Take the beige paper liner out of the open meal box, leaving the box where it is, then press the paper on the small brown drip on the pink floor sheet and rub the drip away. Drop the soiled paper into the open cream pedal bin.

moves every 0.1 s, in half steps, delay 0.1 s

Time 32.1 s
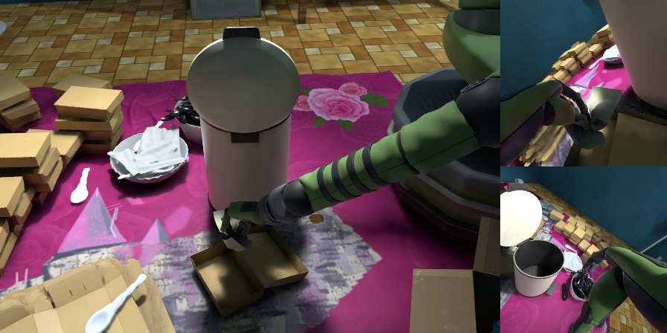C540 R542592545500600500400500494118t515472641i523610644m506610644e645484545 L493706429483598505591518462000t516456646i524443641m505474613e590591390

L595498561489542485500
L598498564489542485500
L601500567489544485500
L602504569489544485500
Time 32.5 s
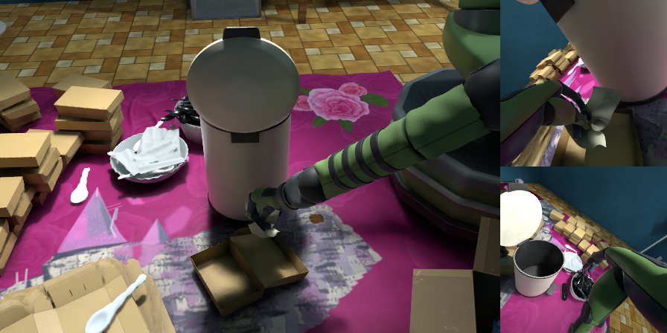C540 R542592545500600500400500494118t515472641i523610644m506610644e644484545 L510705439491600501580508441000t516456646i524443641m505474613e590582390

L600514574488542484500
L598528580488540484500
L594544584486536482500
L586562587486532482500
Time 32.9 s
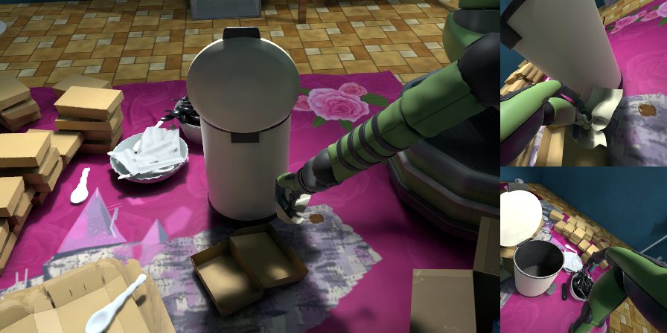C540 R542592545500600500400500494118t515472641i523610644m506610644e645484545 L528707451499600495563497423000t516456646i524443641m505474613e585576398

L570576587485526484500
L554586581485520487500
L541586571487514488500
L530578559490508491500
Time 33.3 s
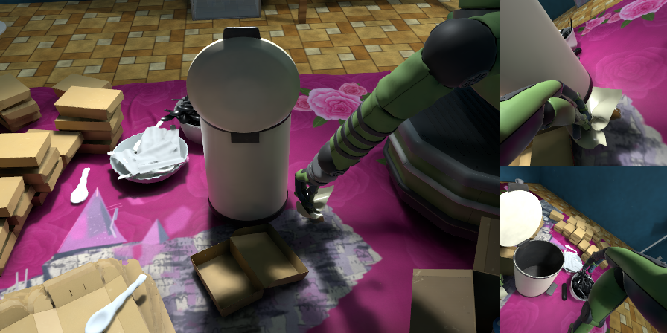C540 R542592545500600500400500494118t515472641i523610644m506610644e645484545 L540720465507599486550485415000t517456646i523443641m505474613e576580416

L520566547491504492500
L513554536493504496500
L509538526
L505522515499502499500
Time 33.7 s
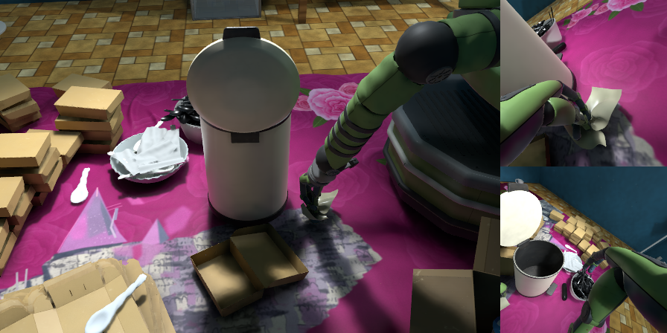C540 R542592546500600500400500494118t515472641i523610644m506610644e645484545 L544730472510598481547478414000t517456646i523443641m505474613e573587427

L502510504499500499500
hold
hold
hold
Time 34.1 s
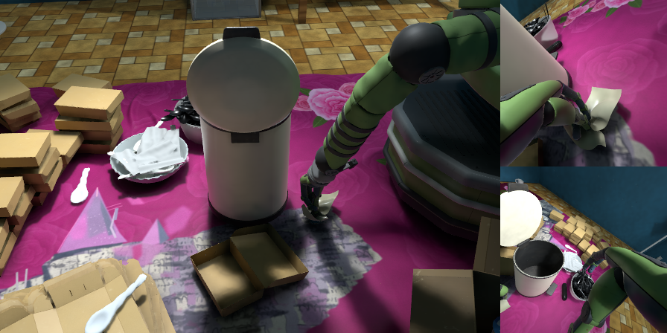C540 R542592546500600500400500494118t515472641i523610644m506610644e645484545 L545732473511597480546477414000t517456646i523443641m505474613e573587429

hold
L500502500
L501502501
hold
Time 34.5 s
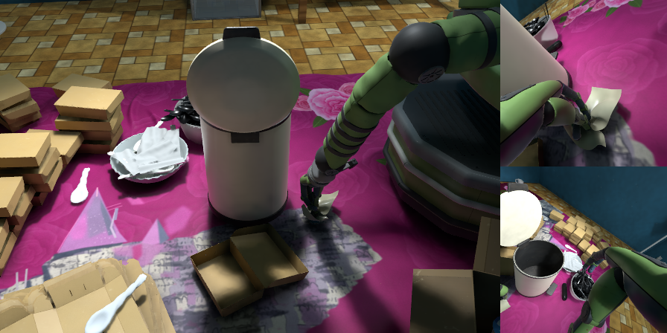C540 R542592546500600500400500494118t515472641i523610644m506610644e645484545 L545732473511597480546477414000t517456646i523443641m505474613e573587429

hold
L500502500
hold
hold
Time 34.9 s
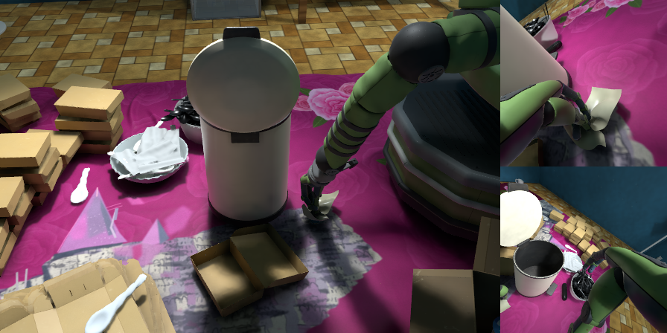C540 R542592546500600500400500494118t515472641i523610644m506610644e645484545 L545732473511597480546477414000t517456646i523443641m505474613e573587429

L500508500
L500518500
L503528500
L503532500
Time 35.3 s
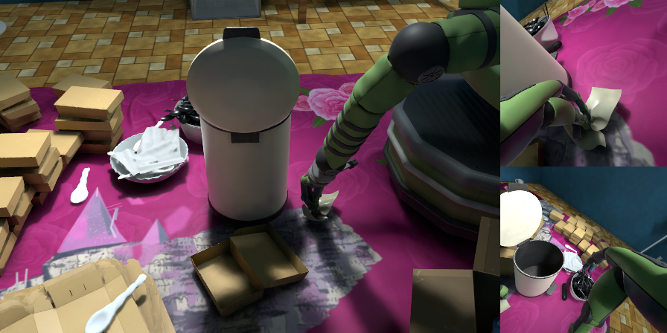C540 R542592546500600500400500494118t515472641i523610644m506610644e645484545 L545733473511597480546477414000t517456646i523443641m505474613e573589429

L500528500
L500520500
L499514499
L499508499
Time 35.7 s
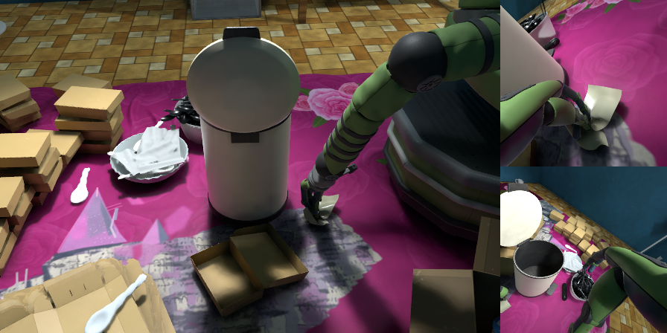C540 R542592546500600500400500494118t515472641i523610644m506610644e645484545 L545737473511597480546477414000t517456646i523443641m505474613e573592429

L499506499i497515493
L500504500
L497504497
L491506492
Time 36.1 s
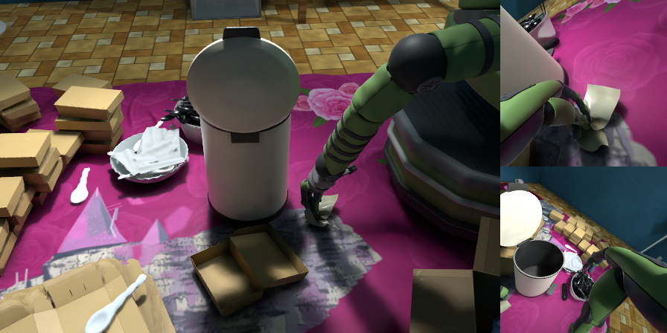C540 R542592546500600500400500494118t515472641i523610644m506610644e644484545 L545737473511597480546478414000t516457646i523443641m505474613e573592429

L489506485
L492506476
L503504473
L515506471
